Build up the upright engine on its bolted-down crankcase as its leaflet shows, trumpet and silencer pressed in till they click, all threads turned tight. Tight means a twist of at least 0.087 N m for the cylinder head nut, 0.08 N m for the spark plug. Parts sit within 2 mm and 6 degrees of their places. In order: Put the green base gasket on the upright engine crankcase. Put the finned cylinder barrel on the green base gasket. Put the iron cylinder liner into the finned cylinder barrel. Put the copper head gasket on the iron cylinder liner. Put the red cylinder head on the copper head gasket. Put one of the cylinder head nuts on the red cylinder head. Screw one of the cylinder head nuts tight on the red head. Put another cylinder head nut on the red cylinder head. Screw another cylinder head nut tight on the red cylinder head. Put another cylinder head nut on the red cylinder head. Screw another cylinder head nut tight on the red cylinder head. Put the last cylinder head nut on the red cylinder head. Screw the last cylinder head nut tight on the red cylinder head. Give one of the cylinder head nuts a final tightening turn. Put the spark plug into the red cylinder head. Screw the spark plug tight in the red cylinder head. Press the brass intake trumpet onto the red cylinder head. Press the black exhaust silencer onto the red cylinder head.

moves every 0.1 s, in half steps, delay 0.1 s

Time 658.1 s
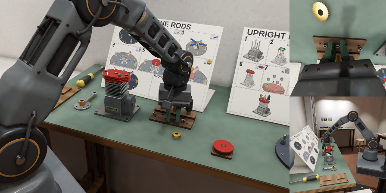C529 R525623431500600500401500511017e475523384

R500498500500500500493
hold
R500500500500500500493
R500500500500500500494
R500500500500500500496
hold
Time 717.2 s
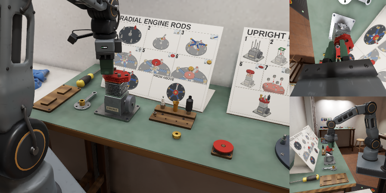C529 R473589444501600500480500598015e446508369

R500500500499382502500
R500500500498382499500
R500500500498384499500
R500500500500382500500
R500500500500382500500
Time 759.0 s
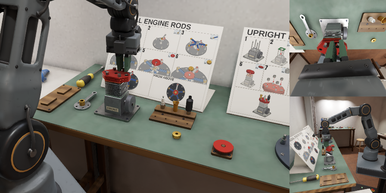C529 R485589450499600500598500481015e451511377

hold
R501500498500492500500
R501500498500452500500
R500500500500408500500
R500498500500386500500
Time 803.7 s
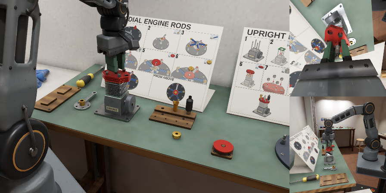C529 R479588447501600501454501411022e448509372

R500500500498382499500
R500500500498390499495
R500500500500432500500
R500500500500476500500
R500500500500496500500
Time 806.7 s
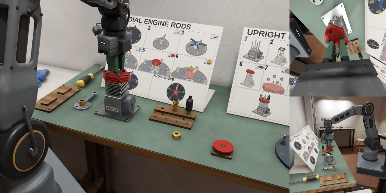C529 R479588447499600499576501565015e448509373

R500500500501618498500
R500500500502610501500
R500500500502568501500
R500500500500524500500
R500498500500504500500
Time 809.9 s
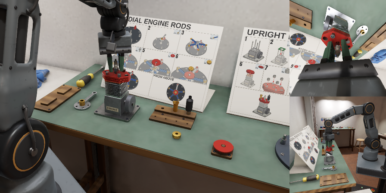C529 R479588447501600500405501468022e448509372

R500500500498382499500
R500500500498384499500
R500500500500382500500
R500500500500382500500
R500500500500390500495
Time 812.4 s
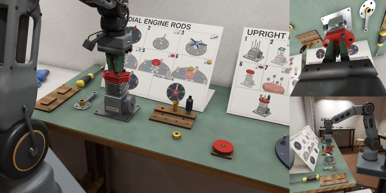C529 R479588447501600499423501564015e448509373

R499500497502616501500
R499500497502618501500
R498500499500618500500
R498500499500618500500
R498500499500618500500
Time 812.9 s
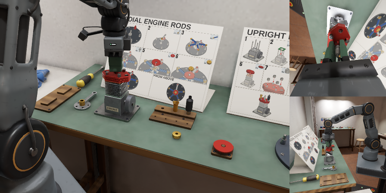C529 R479588447500600499510501600015e448509373

R498500499500618500500
R498500499502616501500
R498500499502616501500
R498500499500618500500
R500500500500610500500
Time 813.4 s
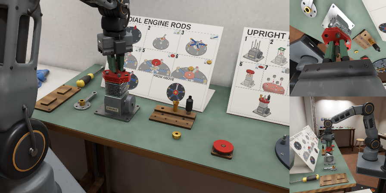C529 R479588447499600500596501527015e448509373

R500500500500570500500
R500500500500526500500
hold
hold
R500500500500500500510
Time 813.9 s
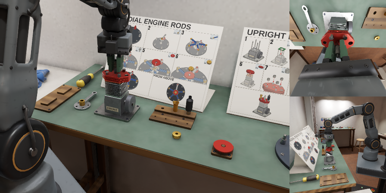C529 R479588447499600500599501485015e448509373

R500500500500500500507
hold
hold
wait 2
R500500500500492500500
R500500500500450500500
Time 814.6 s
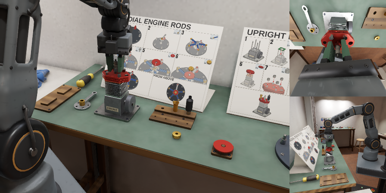C529 R479588447499600500599501487022e448509373

R500500500500408500500
R500498500500386500500
R500498500500382500500
R500500500500382500500
R500500500500384500500
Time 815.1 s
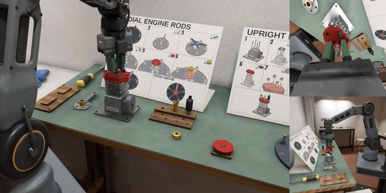C529 R479588447500600499573501568022e448509373

R500500500500384500500
R500500500498382499500
R500500500498382499500
R500500500500382500500
R501500498500382500500
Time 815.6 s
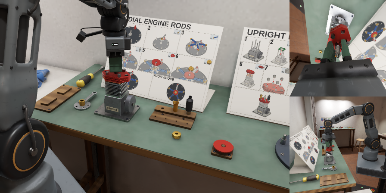C529 R479588447501600499474501597022e448509373

R501500498500382500500
R500500500498384499500
R500500500498382499500
R500500500500382500500
R500500500500382500500
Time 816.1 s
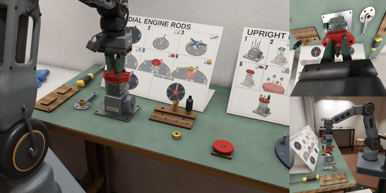C529 R479588447501600500402501521022e448509373

R500500500498384499500
R500500500498384499500
R500500500500384500500
R500500500500382500500
R500500500498382499500
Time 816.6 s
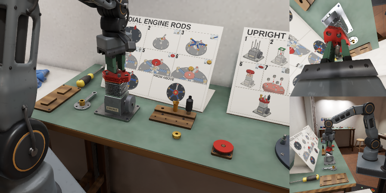C529 R479588447500600501436501423022e448509372

R500500500498384499500
R500500500500382500500
R500500500500390500495
R500500500500432500500
R500500500500474500500
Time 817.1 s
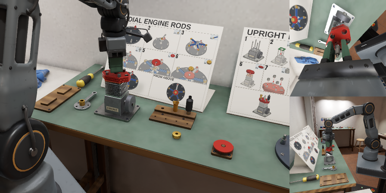C529 R479588447500600501535501406020e448509372

hold
R500500500500502500495
hold
R500500500500508500500
R500500500500548500500
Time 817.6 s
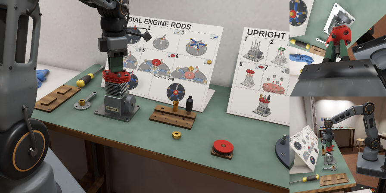C529 R479588447500600501536501407015e448509372

R500500500500592500495
R500500500500614500500
R501500498500616500500
R501500498502616501500
R501500498502618501500
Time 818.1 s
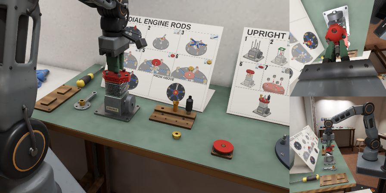C529 R479588447500600501442501419015e448509372

R501500498500618500500
R501500498500618500500
R501500498500618500500
R501500498500618500500
R499500497500618500500
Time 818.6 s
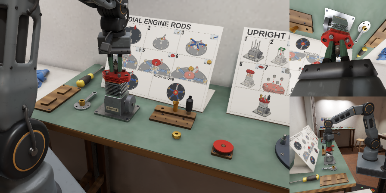C529 R479588447501600500401501515015e448509373

R499500497500616500500
R499500497500616500500
R499500497502618501500
R499500497502618501500
R499500497500616500500
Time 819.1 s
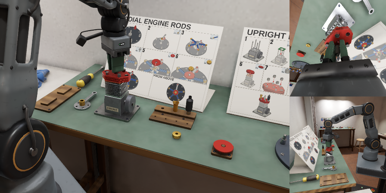C529 R479588447500600500457501590015e448509373

R498500499500616500500
R498500499500618500500
R498500499500618500500
R498500499500616500500
R498500499502618501500
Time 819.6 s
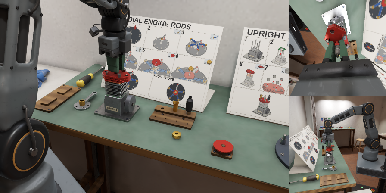C529 R479588447500600499568501573015e448509373

R498500499502618501500
R498500499500616500500
R500500500500610500500
R500500500500570500500
R500498500500526500500
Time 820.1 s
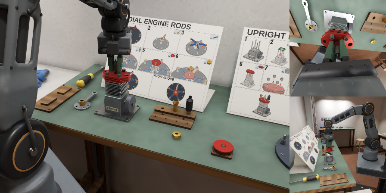C529 R479588447499600500599501490015e448509373

hold
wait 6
R500498500500500500510
R500498500500500500507
hold
R500498500
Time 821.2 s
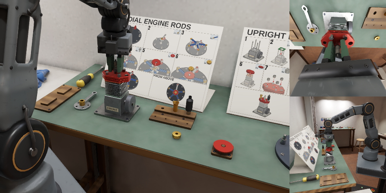C529 R479588447499600500599501485023e448509373

R500500500500474500500
R500500500500430500500
R500500500500398500500
R500500500500390500500
R500500500500388500500
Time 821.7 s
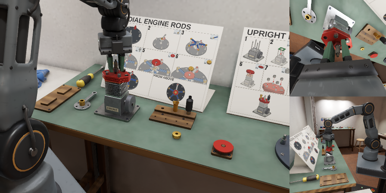C529 R479588447499600500592501538022e448509373

R500500500500386500500
R500500500498388499500
R500500500498388499500
R500500500500388500500
R501500498500386500500
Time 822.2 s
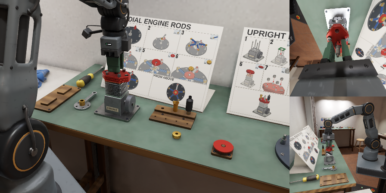C529 R479588447500600499513501599022e448509373

R501500498500388500500
R500500500498388499500
R500500500498388499500
R500500500500388500500
R500500500499388502500
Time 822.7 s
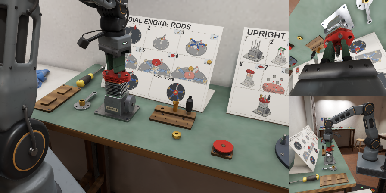C529 R479588447501600500421501561022e448509373

R500500500498388499500
R500500500498388499500
R500498500500388500500
R502500501500388500500
R500500500500386500500
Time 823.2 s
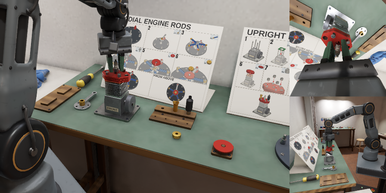C529 R479588447501600501412501452022e448509372

R500500500500412500495
R500500500500456500500
R500500500
R500500500500500500495
hold
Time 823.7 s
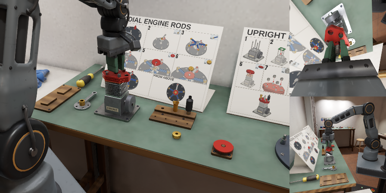C529 R479588447500600501438501421016e448509372

hold
R500500500500526500495
R500500500500570500500
R500500500500602500500
R500500500500614500500
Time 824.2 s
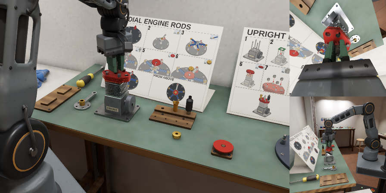C529 R479588447501600501416501446015e448509372

R500500500500614500500
R500500500500614500500
R500500500500614500500
R500500500502614501500
R501500498502614501500
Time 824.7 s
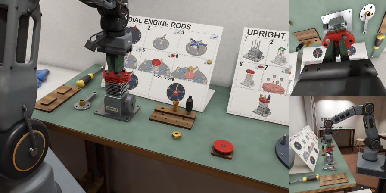C529 R479588447501600500418501557015e448509373

R500500500500614500500
R500500500500614500500
R500500500500616500500
R500500500500614500500
R500500500500614500500
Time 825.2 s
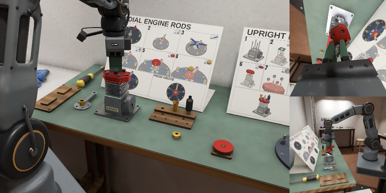C529 R479588447500600499509501600015e448509373

R500500500501590498500
R500500500501544498500
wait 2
R500500500500500500500
hold
R500500500500522500500
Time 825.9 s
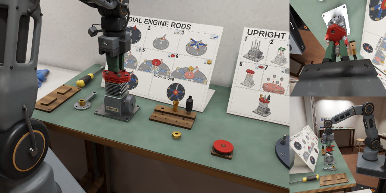C529 R479588447500600499548501588015e448509373

R500500500502560501500
R500500500502584501500
R500500500500584500500
R500500500500574500500
R500500500500566500500
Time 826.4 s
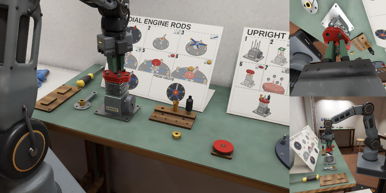C529 R479588447500600499585501553015e448509373

R500500500500560500500
R498500499500554500500
R500500500500540500500
R498500499500520500505
hold
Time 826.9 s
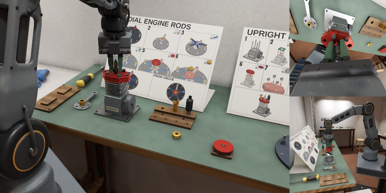C529 R479588447500600500600500505017e448509373

hold
hold
hold
R499500497500500500510
R499500497500500500507
R500498500
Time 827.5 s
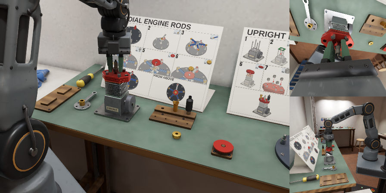C529 R479588447500600500600500503026e448509373

hold
hold
hold
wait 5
R502502501
hold
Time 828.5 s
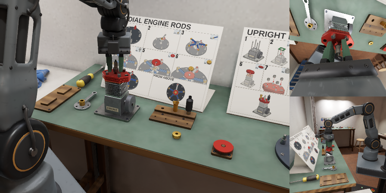C529 R479588447500600500600500503024e448509373

hold
hold
R499484497
R502464497
R511442492500496500500
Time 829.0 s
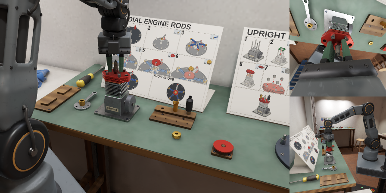C529 R479587447500600500600500503024e448509372

R525434484500492500509
R549458470500486500500
R568498460500478500500
R587534459500472500500
R596556464498470499500
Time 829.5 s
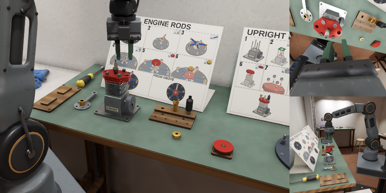C529 R489576441500600500599500513029e449508368

R600566480498470499500
R603568500500468500500
R603568521500468500500
R599566532501472498500
R582570534501478498500
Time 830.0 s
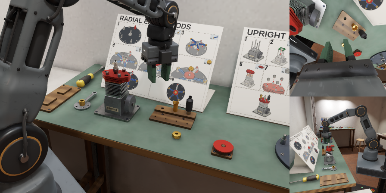C529 R518595438499600500590501543033e467517380

R559570526501484498500
R531560515499490497500
R510544506
R499522502
hold
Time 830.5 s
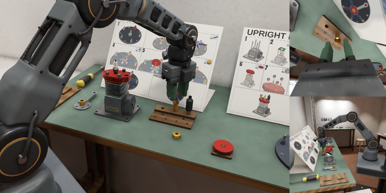C529 R529609443500600499585500552033e474525387

hold
hold
R500508500502488501500
R500516500502478501500
R501522498500478500500
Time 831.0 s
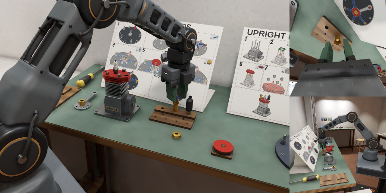C529 R528611443500600500582500557033e474525387

R501522498500482500500
R500522500500488500500
R500518500
R500512500
R500504500
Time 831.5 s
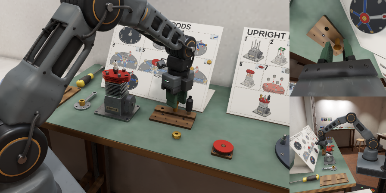C529 R528616442500600500575500566033e476526388

hold
R500500500500500500467
hold
hold
hold
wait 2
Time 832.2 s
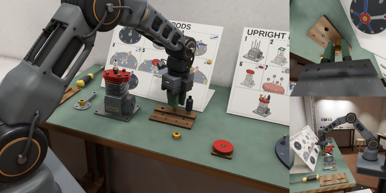C529 R529617442500600500575500566020e476527388

hold
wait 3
R500482500
R497460501
R489430512
R477412529
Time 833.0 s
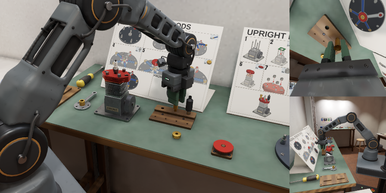C529 R528611443500600500575500566020e474524387

R455418553
R435434576
R422446587
R413452582
R403450556
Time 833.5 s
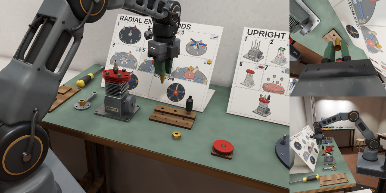C529 R513592460500600500575500566020e465523392

R391446526502498501500
R389446486
R392452456499498502500
R400456437
R408464435
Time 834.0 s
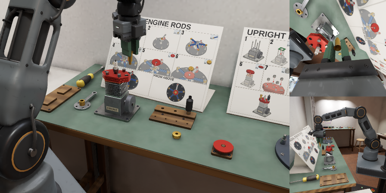C529 R484578460500600500574500567020e451512380

R429486447
R454510463
R480528482
R494534494
R500524500
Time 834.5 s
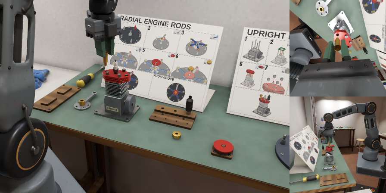C529 R471578450500600500574500567020e445508371

hold
R501500498
hold
hold
R502500501
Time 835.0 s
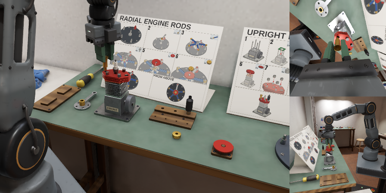C529 R471581450500600500574500567020e446509372

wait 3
R500504500
R500508500
R500510500
R500508500
R502506501
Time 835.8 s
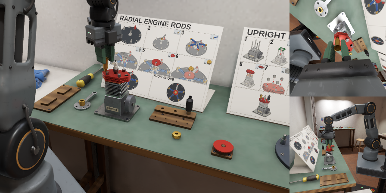C529 R471582450500600500574500567020e446509372

R500504500
hold
hold
R500506500
R500514500
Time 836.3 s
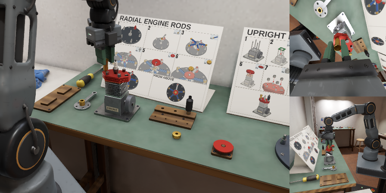C529 R471583450500600500574500567020e446509372

R500518500
R500518500
R500522500
R500528500
hold
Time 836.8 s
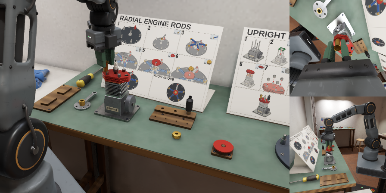C529 R470585450500600501574499567020e446509373

hold
R501520498
R501512498
R501504498
R501498498
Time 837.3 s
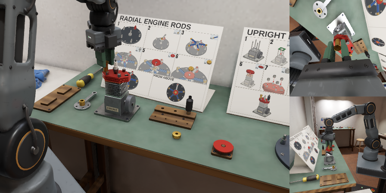C529 R471585450500600501574500567020e446509373

R501496498
hold
hold
R501496498499498502510
hold
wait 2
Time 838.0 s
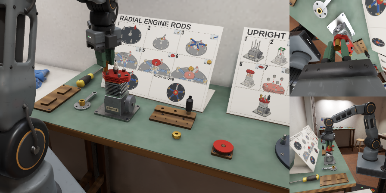C529 R471585450500600500573500568023e446509373

hold
hold
hold
hold
R500484500
R503466499500500500504
